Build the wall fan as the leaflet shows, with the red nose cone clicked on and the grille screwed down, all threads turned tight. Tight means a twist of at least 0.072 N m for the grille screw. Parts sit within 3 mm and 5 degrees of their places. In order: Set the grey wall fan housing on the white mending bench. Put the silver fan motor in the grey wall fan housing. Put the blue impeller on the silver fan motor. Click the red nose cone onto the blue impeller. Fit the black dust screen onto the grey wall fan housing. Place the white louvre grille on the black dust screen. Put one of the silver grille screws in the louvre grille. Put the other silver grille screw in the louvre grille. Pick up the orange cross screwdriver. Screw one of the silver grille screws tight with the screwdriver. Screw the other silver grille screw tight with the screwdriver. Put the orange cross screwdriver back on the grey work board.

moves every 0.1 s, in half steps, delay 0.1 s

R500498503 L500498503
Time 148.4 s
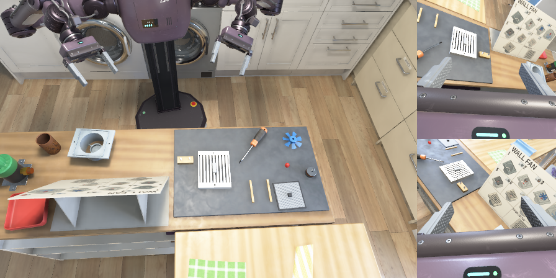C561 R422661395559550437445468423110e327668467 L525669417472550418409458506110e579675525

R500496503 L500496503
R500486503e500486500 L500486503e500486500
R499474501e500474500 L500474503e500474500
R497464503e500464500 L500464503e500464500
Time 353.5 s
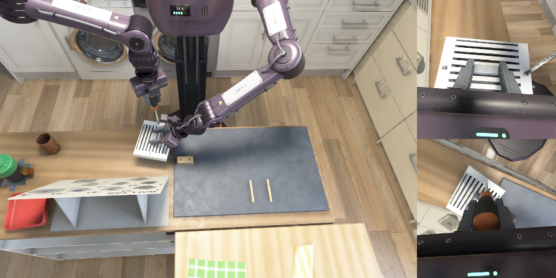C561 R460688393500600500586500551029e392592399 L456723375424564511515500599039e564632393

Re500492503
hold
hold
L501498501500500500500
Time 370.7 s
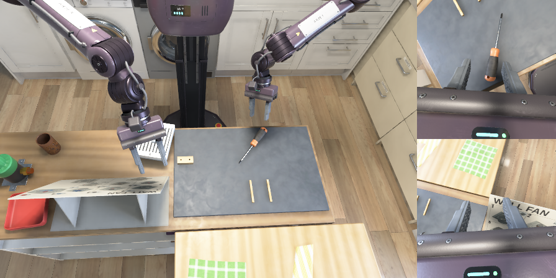C561 R472660317525577441408500461052e396584399 L560705390507587451420535549050e622615451

done
